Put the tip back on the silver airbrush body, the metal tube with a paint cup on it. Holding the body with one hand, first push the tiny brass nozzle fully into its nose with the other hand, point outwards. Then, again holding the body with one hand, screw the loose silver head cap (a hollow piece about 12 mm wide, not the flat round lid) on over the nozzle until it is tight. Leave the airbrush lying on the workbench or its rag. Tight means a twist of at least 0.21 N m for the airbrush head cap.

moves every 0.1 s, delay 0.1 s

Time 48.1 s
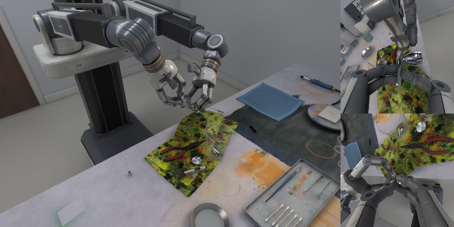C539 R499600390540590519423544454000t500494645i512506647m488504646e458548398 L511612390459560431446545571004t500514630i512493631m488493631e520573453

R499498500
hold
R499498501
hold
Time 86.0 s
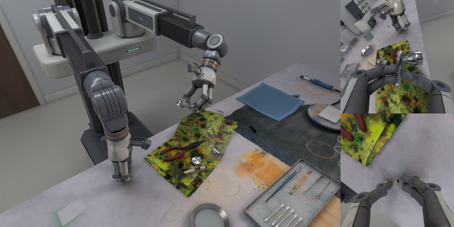C539 R459631345501600498493498400016t500483645i512516646m488516647e447570369 L510612390459560431443542571004t500515630i512493631m488493631e520572452

Rt500504500i500496500m500495500
Rt500504500i500496500m500495500
Rt500504500i500496500m500495500
Rt500504500i500496500m500495500
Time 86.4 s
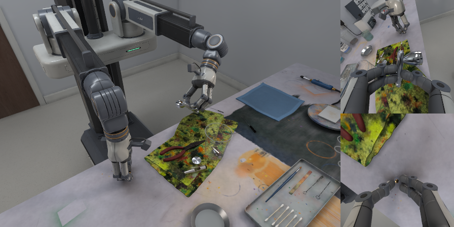C539 R459632345501600498493498400007t500487645i512512646m488511647e447570369 L510612390459560431443542571004t500515630i512493631m488493631e520572452

Rt500504500i500496500m500495500
Rt500501500i500499500m500499500
Rt500503498i500497498m500498498
Rt500504498m500498498
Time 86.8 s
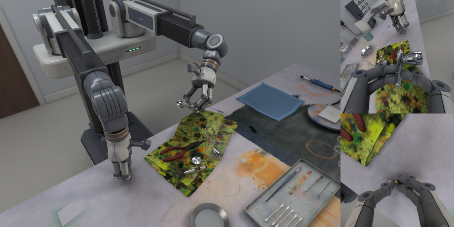C539 R459631345501600498493498400001t500490646i512510647m488506647e447570369 L510612390459560431443542571004t500515630i512493631m488493631e520572452

Rt500506498i500495498m500496499
hold
Rt500504499m500498500
Ri500494498
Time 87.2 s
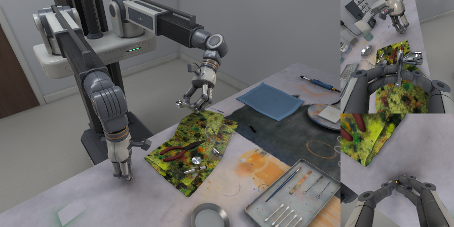C539 R459631345501600498493498400000t500492645i512511646m488503645e447570369 L510612390459560431443542571004t500515630i512493631m488493631e520572452

Ri500493498
hold
hold
R500495501
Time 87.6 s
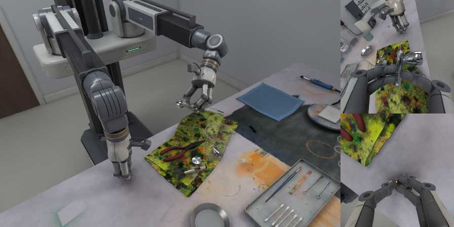C539 R459631345501600498493498400000t500491645i512510647m488503646e447570369 L510612390459560431443542571004t500515630i512493631m488493631e520572452

R500491501
R500486501
R500480501500499500500
R501466502500496499500
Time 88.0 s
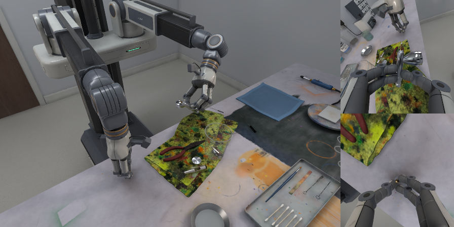C539 R460629345501600498493498400000t500491645i512510647m488503646e447567369 L510612390459560431443542571004t500515630i512493631m488493631e520572452

R502455504500491497500
R505461509500481495500
R508474513499472493500
R510484515499467492500
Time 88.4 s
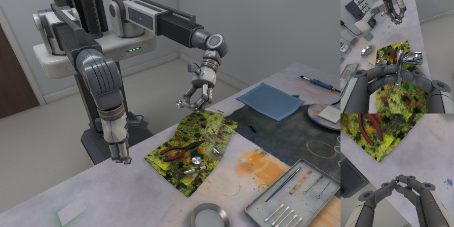C539 R461614347505600498507498400000t500491645i512510647m488503645e446555370 L510611390459560431443542571004t500515630i512493631m488493631e520572452

R510487515498467492500
R510489515498467492500
R510490516497467491500
R509490515496467491500
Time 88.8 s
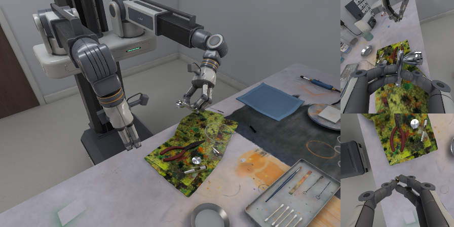C539 R465609352515599500546493411000t500491645i512510647m488503645e444551375 L510612390459560431443542571004t500515630i512493631m488493631e520572452

R509489515495467490500
R510488515494468490500
R510489515493468490500
R510489515491468490500
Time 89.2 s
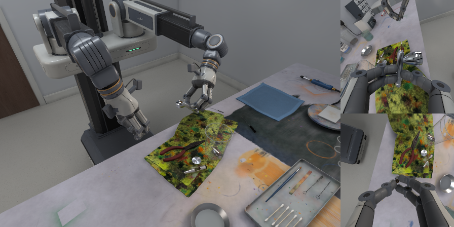C539 R470605359528596505582478448000t500491645i512510647m488503645e441549378 L510612390459560431443542571004t500515630i512493631m488493631e520572452

R510489515491468489500
R510489515490469489500
R510490515489470489500
R510490515488470488500
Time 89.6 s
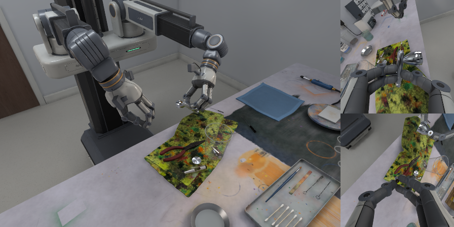C539 R474601365539592509592461492000t500491645i512510647m488503645e439548382 L510612390459560431443542571004t500515630i512493631m488493631e520572452

R510489516487470488500
R509489515486471488500
R510489515486471488500
R510489515485472487500
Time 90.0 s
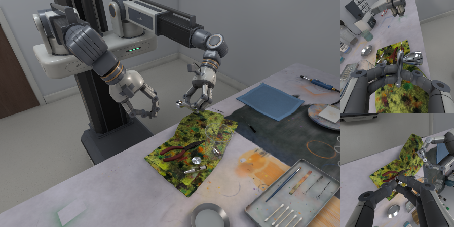C539 R479597372550586512578450538000t500491645i512510647m488503645e437548387 L510612390459560431443542571004t500515630i512493631m488493631e520572452

R510489515484472487500
R509489516483473487500
R510489516482474487500
R510489516481475486500
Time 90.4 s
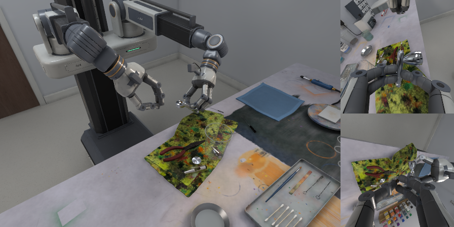C539 R483593377559580515550450571000t500491645i512510647m488503645e435548390 L510612390459560431443542571004t500515630i512493631m488493631e520572452

R509490514482477487500
R505493509489485491500
hold
R499499501499499499500
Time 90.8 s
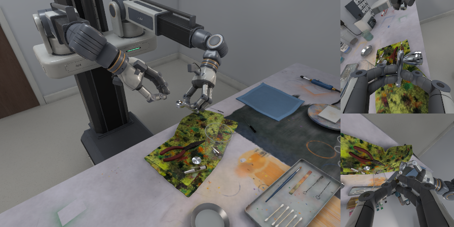C539 R487589383568571518512465593000t500491645i512510647m488503645e434549394 L510612390459560431443542571004t500515630i512493631m488493631e520572452

R499499501
hold
R501499502499499500500
R509501507494492496500
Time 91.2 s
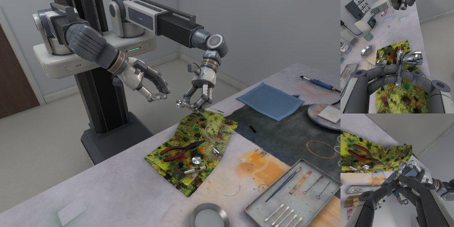C539 R487589383568571518510466594000t500491645i512510647m488503645e434549394 L510612390459560431443542571004t500515630i512493631m488493631e520572452

R517504511490487493500
R519509511492490494500
R517512508496496497500
R512510504499499499500
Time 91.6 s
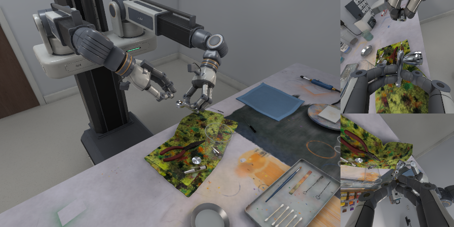C539 R493591387570568520496475597000t500491645i512510647m488503645e437552396 L510612390459560431443542571004t500515630i512493631m488493631e520572452

R507506502
R503502502
R501500502
hold
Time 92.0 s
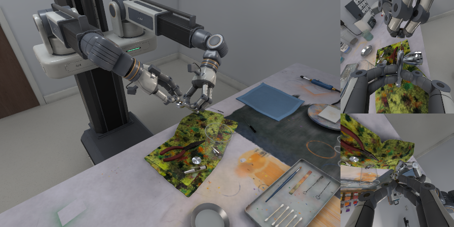C539 R497595388571568520495476597000t500491645i512510647m488503645e441556397 L510612390459560431443542571004t500515630i512493631m488493631e520572452

hold
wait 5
R499500500500499501500
R499501500
R500501500501499501500
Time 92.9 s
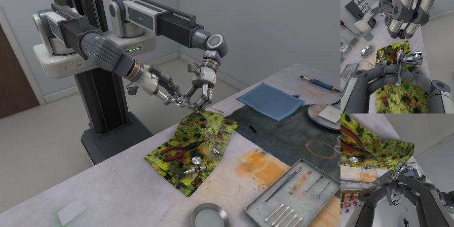C539 R497595387570568521495476597000t500491645i512510647m488503645e441556396 L510612390459560431443542571004t500515630i512493631m488493631e520572452

R501501501501499501500
R502502501
R503502502
R503502502
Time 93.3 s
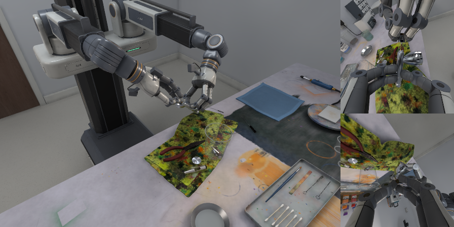C539 R498597387569569522494475597000t500491645i512510647m488503645e442556395 L510612390459560431443542571004t500515630i512493631m488493631e520572452

R502501502
R501500501
R501500501
hold
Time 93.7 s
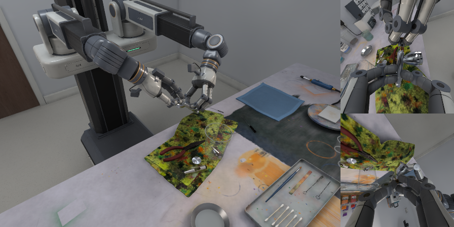C539 R499598388569569522494475597000t500491645i512510647m488503645e443557395 L510612390459560431443542571004t500515630i512493631m488493631e520572452

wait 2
R500499502 Lt500482488m500517488
hold
R501499502
R501499501
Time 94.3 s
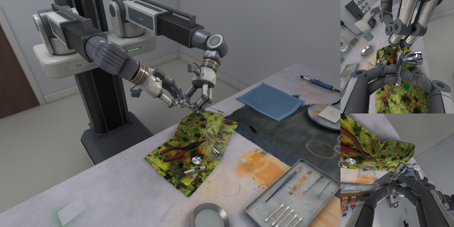C539 R499598388569569522494475597000t500491645i512510647m488503645e444558396 L510612390459560431443542571004t500515630i512493631m488493631e520572452

R501500501
hold
R500499502
R500499502
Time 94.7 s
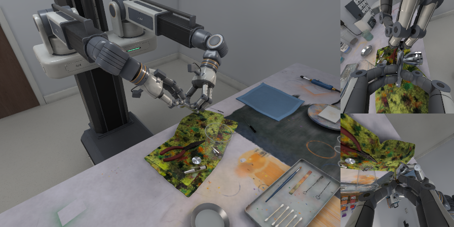C539 R500599388569569522494475597000t500491645i512510647m488503645e444558396 L510612390459560431443542571004t500515630i512493631m488493631e520572452

R500499501
R500499501
R500499501t500503499
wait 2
R499499500506506501500
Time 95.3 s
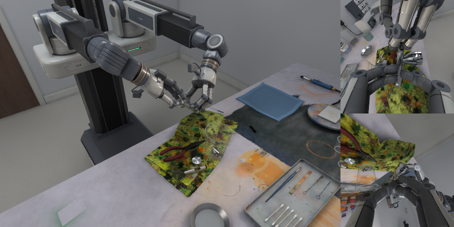C539 R500599388569569522494475597000t500491645i512510647m488503645e444558396 L510612390459560431443542571004t500515630i512493631m488493631e520573452

R499499500514513503500
R499499499523521505500
R499500499529527507500t500502499i500495498m500501500
R499500499532530508500
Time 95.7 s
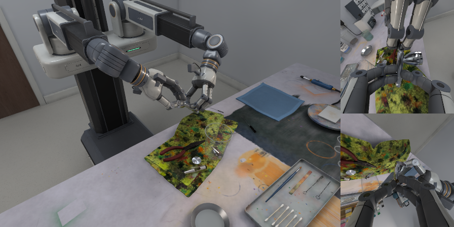C539 R500599388570567523516453587000t500491645i512509647m488503645e444559395 L510612390459560431443542571004t500515630i512493631m488493631e520573452

R498500499532531508500
R498500499532531507500i500496498
R498501500533531507500
R498501500533531507500
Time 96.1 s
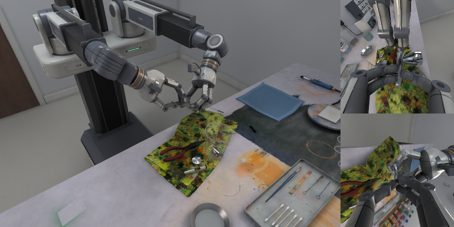C539 R500600387573565522553426542000t500491645i512509646m488504645e442560395 L510612390459560431443542571004t500515630i512493631m488493631e520572452

R498501501533531508500
R497501501533531508500
R497501502533530507500t500503499i500495499m500499500
R498500502532530507500i500495498
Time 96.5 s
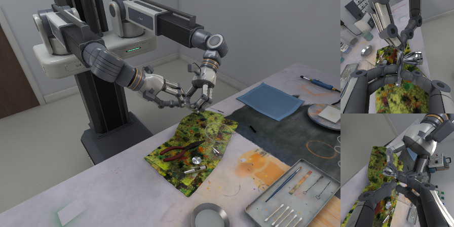C539 R499601387574564520567429479000t500491645i512509646m488504646e441562396 L510612390459560431443542571004t500515630i512493631m488493631e520573452

R498500503532531508500t500504498i500494498m500498499
R498500503533531508500
R498499504533531507500i500495498m500499500
R499499503532531507500
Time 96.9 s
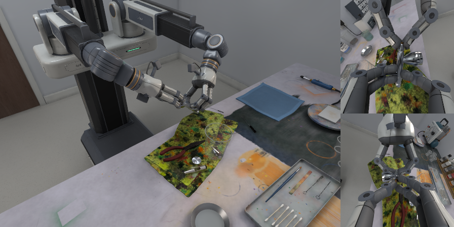C539 R498601387575564516551459424000t500491645i512509646m488502645e439563399 L510612390459560431443542571004t500515630i512493631m488493631e520573452

R499499504532531507500
R499499504533531507500t500503499
R499498504533530508500m500501500
R500498503533530508500m500500499
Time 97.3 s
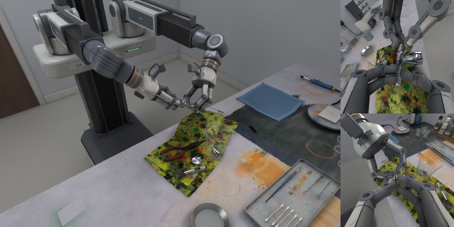C539 R498601389575565513513505401000t500491645i512509646m488503646e439562402 L510612390459560431443542571004t500515630i512493631m488493631e520572452

R500498503533531508500
R501497503533531507500
R501497503532531507500t500504498
R501497503532531508500m500499500
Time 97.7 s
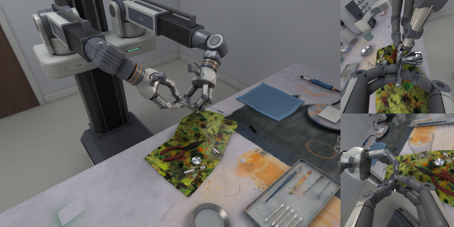C539 R498601389573568512474544414000t500491645i512509646m488503645e440561403 L510612390459560431443542571004t500515630i512493631m488493631e520572452

R501497503533531508500
R501496502533531507500t500504499
R501496501533531507500
R502497500533531508500
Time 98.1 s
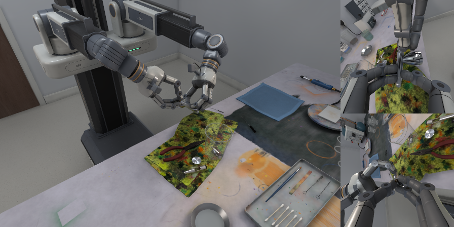C539 R499600390570570513438569461000t500491645i512509646m488502645e441559403 L510612390459560431443542571004t500515630i512493631m488493631e520572452

R502497500533531508500
R502497500532531507500
R501497500531530507500
R501498500526524506500
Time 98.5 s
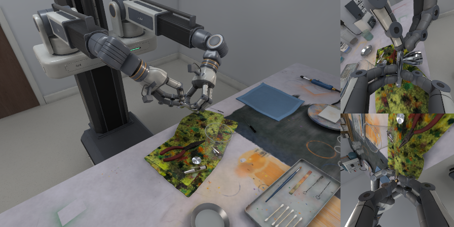C539 R499599390568572515427564525000t500491645i512509646m488502645e443557402 L510612390460561431443542571004t500515630i512493631m488493631e520573452

R501498500519518504500
R500499500511510502500
hold
hold
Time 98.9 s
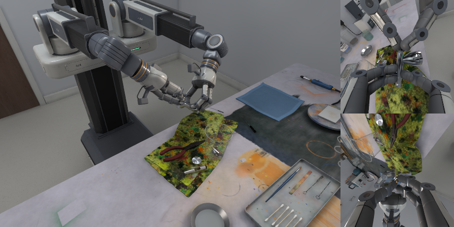C539 R500599390568571518435547560000t500491645i512509646m488502645e444557400 L510612390460561431443542571004t500515630i512493631m488493631e520573452

Rt500503499i500496499
Rt500501500i500498500
Rt500499500i500501500m500501500
Rt500498500i500502500m500503500
Rt500496500i500503500m500504500
